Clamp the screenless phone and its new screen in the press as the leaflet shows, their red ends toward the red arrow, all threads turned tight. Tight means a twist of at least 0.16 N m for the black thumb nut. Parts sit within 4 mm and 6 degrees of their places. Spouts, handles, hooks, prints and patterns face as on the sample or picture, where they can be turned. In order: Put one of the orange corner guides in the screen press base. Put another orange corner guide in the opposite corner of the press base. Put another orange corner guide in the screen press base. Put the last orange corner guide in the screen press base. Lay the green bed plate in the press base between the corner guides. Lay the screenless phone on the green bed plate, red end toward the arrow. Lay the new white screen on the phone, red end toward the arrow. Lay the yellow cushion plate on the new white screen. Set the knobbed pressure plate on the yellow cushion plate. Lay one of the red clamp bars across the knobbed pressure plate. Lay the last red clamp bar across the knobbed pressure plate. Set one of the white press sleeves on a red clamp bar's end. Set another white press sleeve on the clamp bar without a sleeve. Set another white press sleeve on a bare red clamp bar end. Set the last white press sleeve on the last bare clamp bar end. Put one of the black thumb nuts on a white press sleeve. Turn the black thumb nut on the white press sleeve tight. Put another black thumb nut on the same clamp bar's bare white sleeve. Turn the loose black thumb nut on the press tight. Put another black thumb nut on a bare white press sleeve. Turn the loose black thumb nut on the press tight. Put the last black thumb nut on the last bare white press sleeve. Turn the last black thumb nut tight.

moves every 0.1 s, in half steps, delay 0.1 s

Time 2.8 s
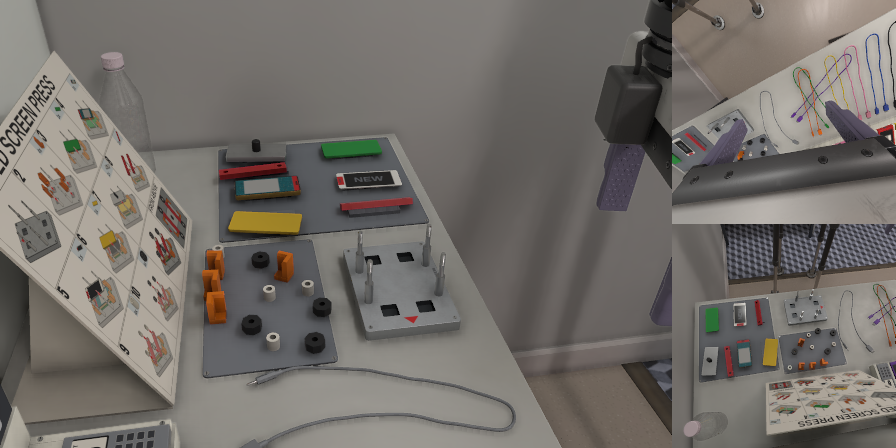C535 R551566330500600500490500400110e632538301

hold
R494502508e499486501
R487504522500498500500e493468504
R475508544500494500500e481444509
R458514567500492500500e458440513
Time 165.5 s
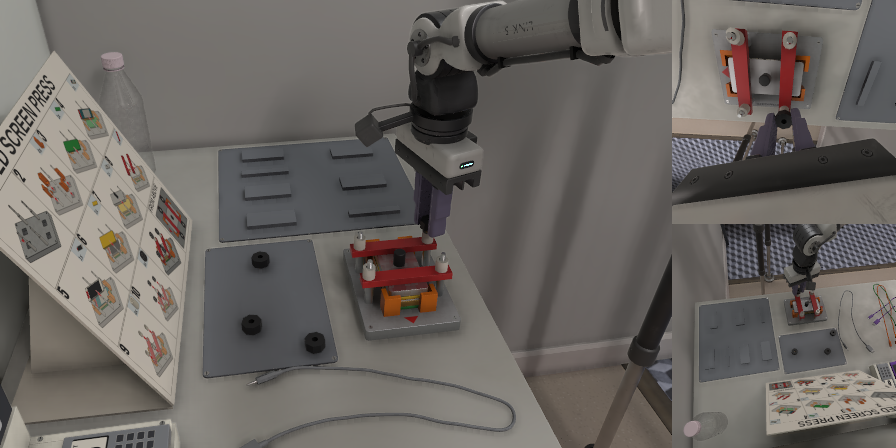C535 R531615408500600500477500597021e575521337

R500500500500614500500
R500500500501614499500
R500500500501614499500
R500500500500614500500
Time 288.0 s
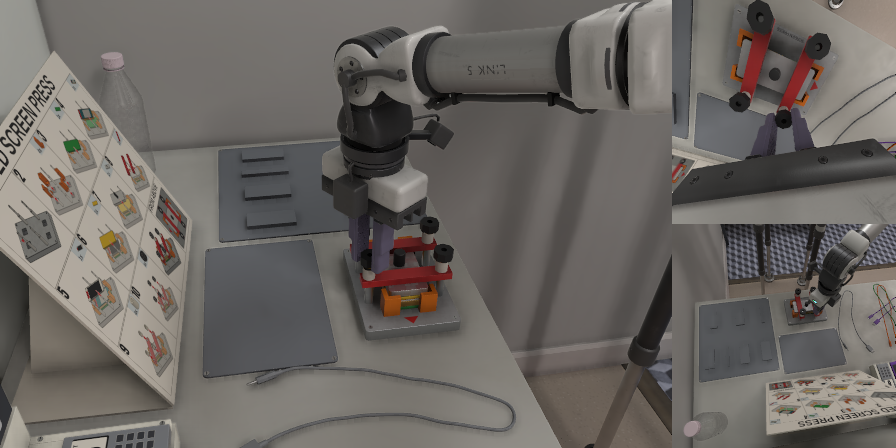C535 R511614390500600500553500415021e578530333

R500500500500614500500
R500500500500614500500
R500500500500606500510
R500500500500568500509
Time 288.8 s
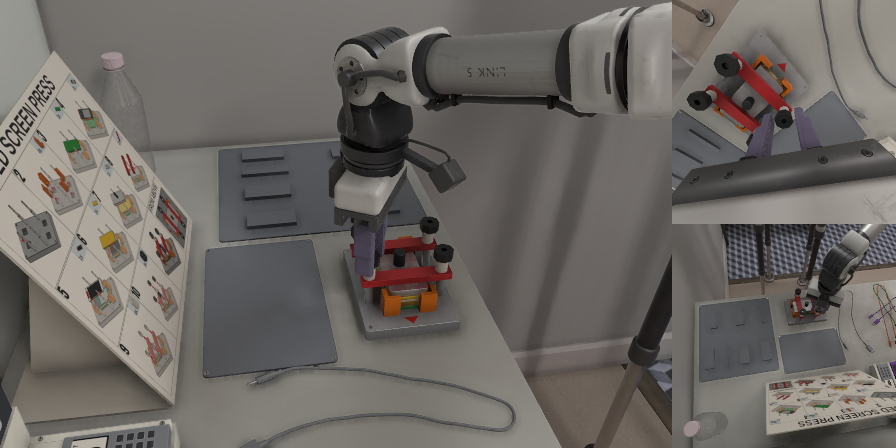C535 R511615390500600500464500407030e578531333

R500500500500492500500
R500500500500456500500
R500500500500418500500e501502499
R500500500500398500500
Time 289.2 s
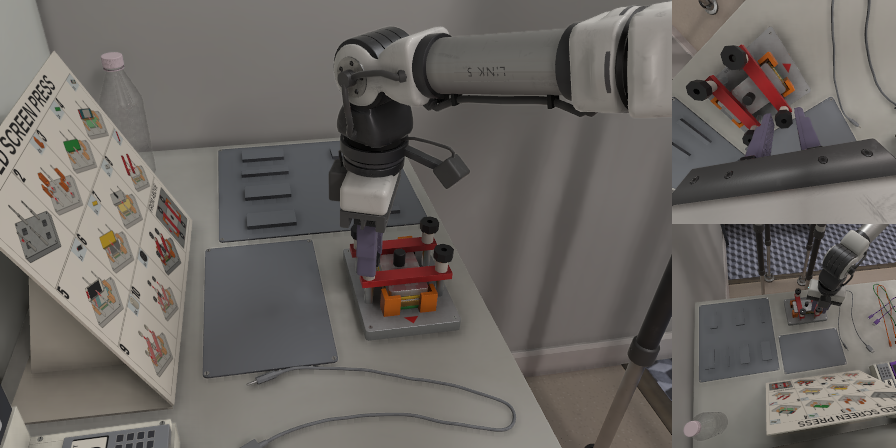C535 R511615390500600500493500400030e578531333

R500500500500392500500
R500500500500392500500
R500500500500394500500
R500500500500394500500
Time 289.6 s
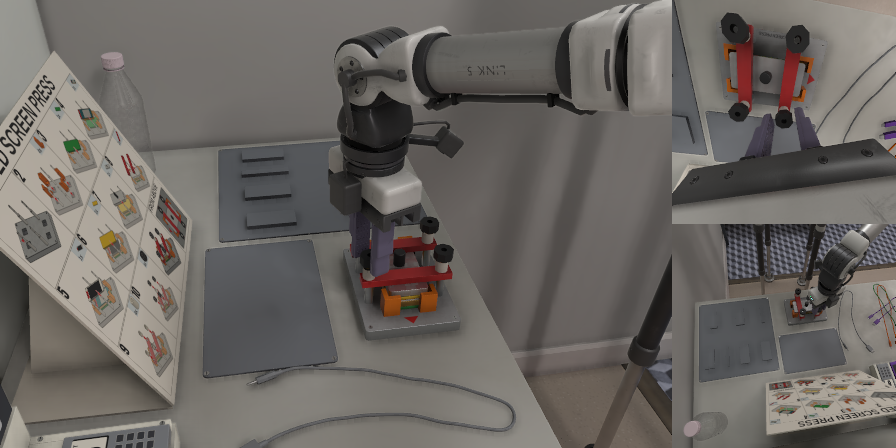C535 R511615390500600500566500425030e578530333

R500500500500392500500
R500500500500392500500
R500500500500392500500e501500499
R500500500500392500500
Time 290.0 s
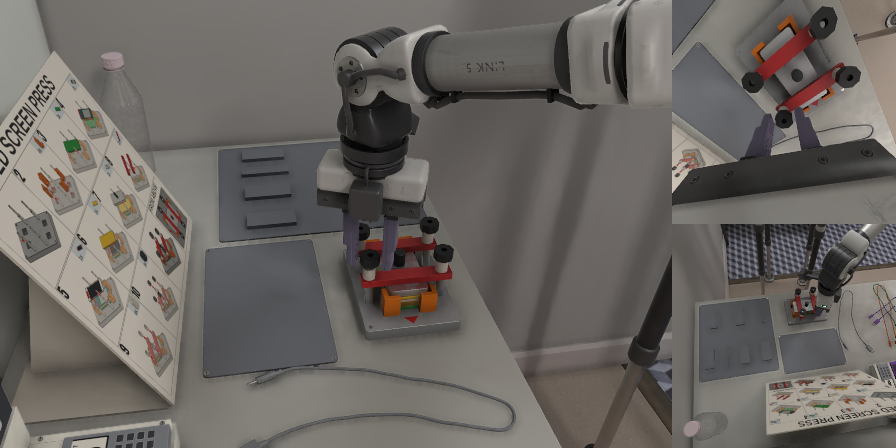C535 R511615390500600500600500503030e578529334

R500500500500392500500
R500500500500394500500
R500500500500394500500
R500500500500392500500
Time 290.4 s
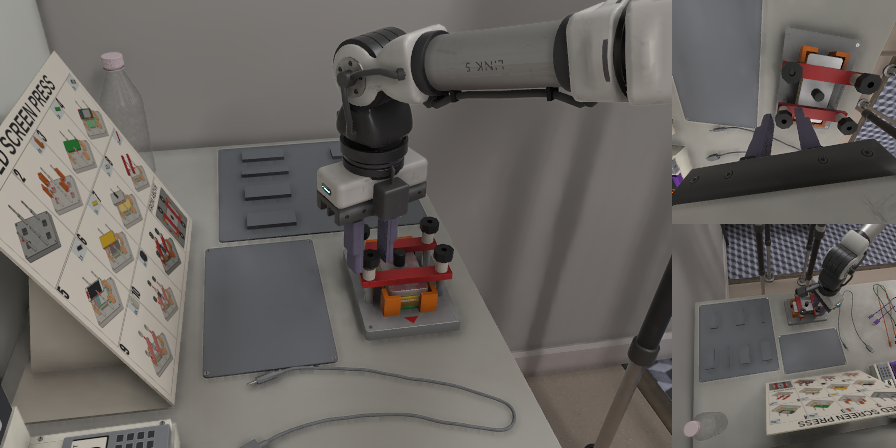C535 R511615390500600500575500566030e577528334

R500500500500392500500
R500500500500394500500
R500500500500394500500e500498500
R500500500500392500500
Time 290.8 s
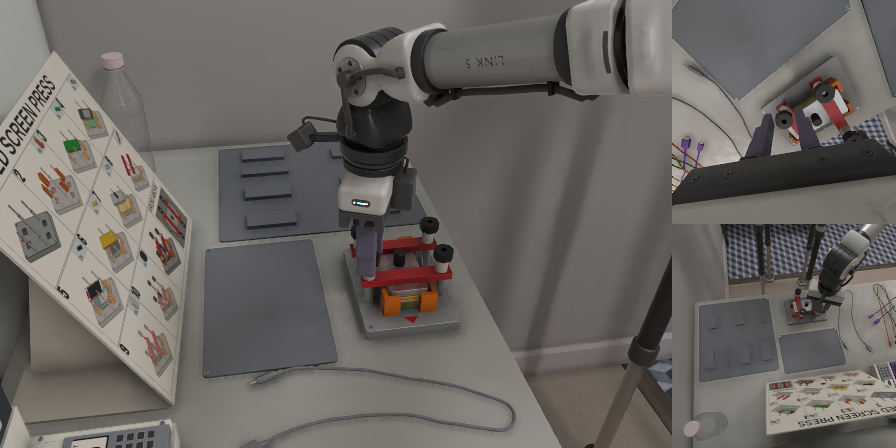C535 R511615390500600500507500600030e577526334

R500500500500392500500
R500500500500394500500
R500500500500394500500
R500500500500392500500
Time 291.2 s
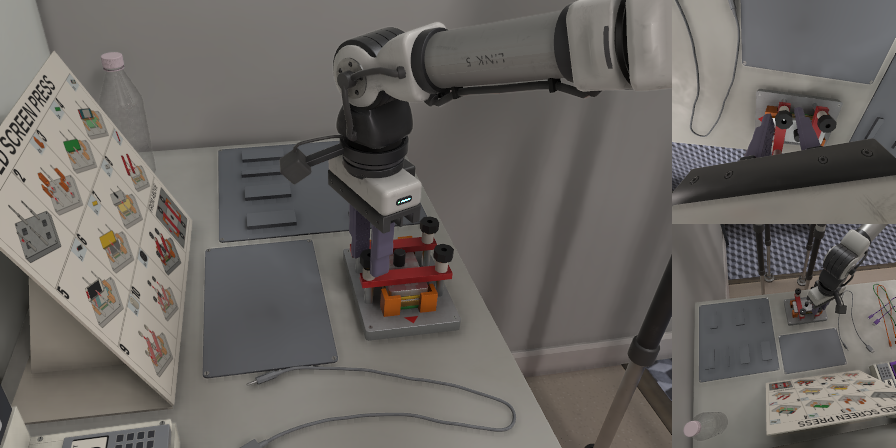C535 R511615390500600501434499575030e577525335

R500500500500392500500
R500500500499392499500e497494503
R500500500499394499500
R500500500500394500500
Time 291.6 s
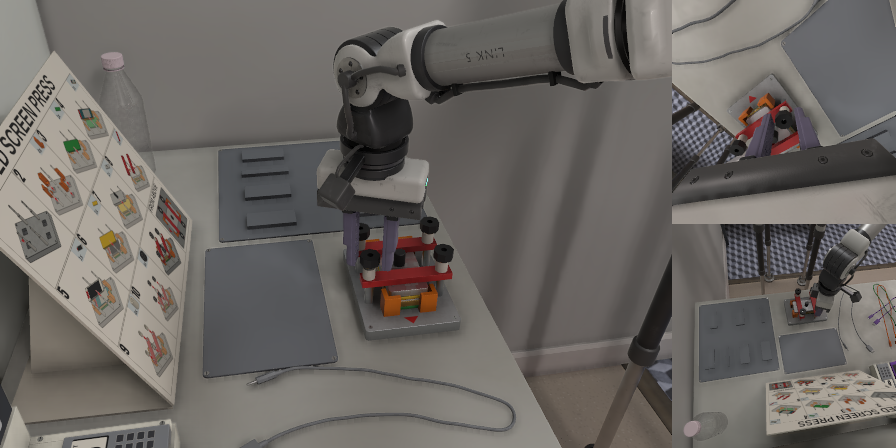C535 R511615390500600500400500507030e576523335

R500500500500400500500
R500500500500436500500
R499500501500476500500
hold
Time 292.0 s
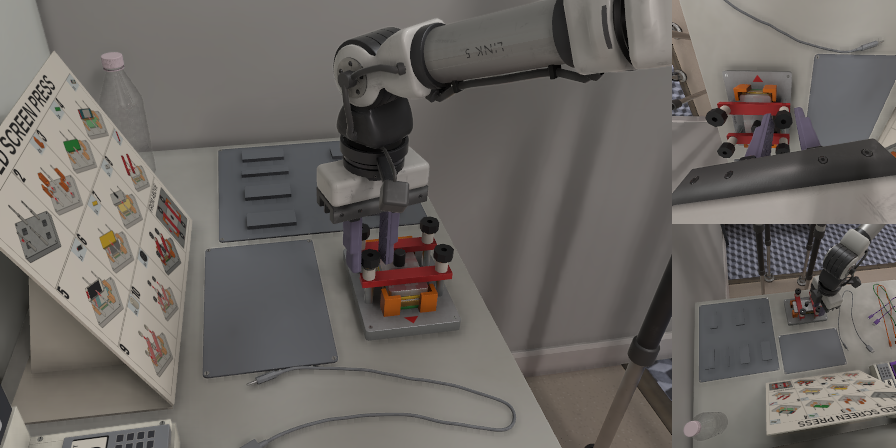C535 R511615390500600500408500460030e576521336

R500500500500500500485
hold
hold
hold
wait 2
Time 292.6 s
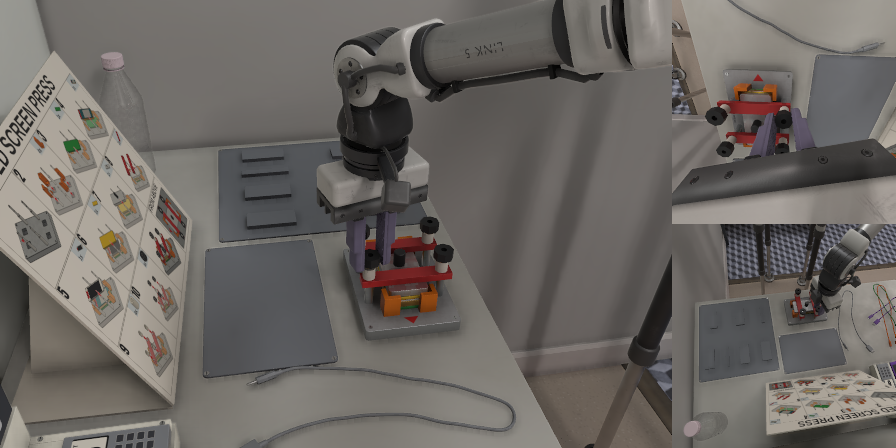C535 R511615390500600500408500460021e576521336

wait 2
R500500500500546500490
R500500500500592500500
R500500500500612500500
R500500500500614500500
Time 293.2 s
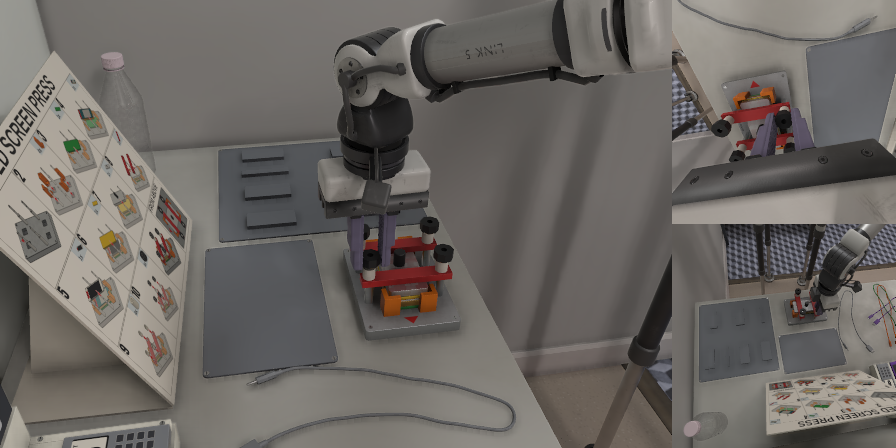C535 R512615390500600500400500501021e576523335

R500500500500616500500
R500500500500616500500e503516495
R500500500500614500500
R500500500500614500500
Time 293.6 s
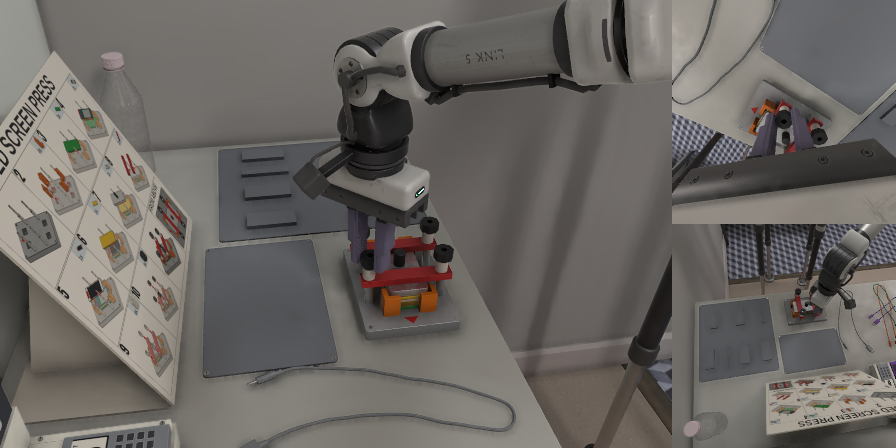C535 R512615390500600500434500575021e577525335

R500500500500614500500
R500500500500614500500
R500500500500614500500
R500500500500614500500
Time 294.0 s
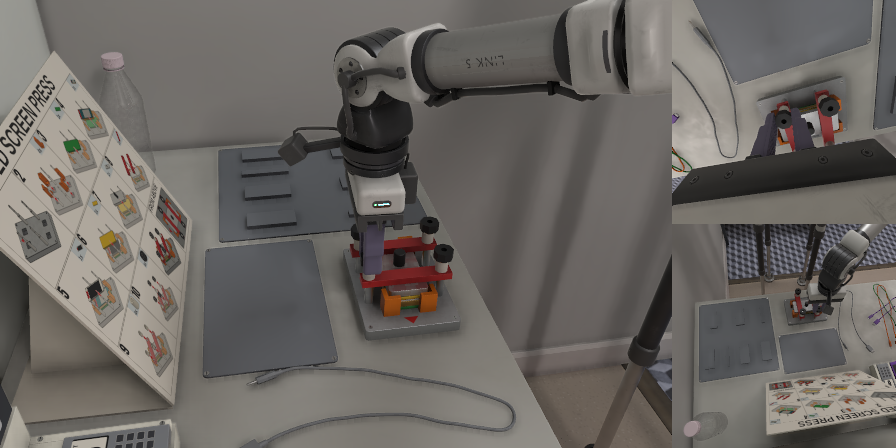C535 R512615390500600500512500599021e577527334

R500500500500614500500
R500500500500614500500
R500500500500616500500
R500500500500616500500
